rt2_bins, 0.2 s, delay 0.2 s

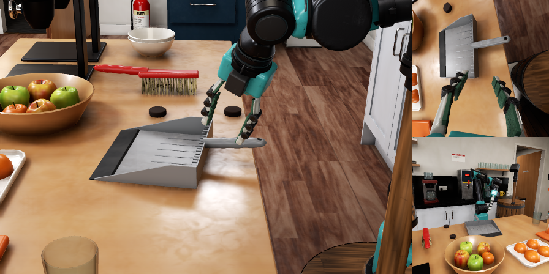R 312 324 138, 38 22 -90, -37 -85 -37, 60. Camera -684 384 572, 91 -2 -42, -2 -100 2

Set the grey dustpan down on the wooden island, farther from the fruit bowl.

0 141 127 123 138 151 92 124
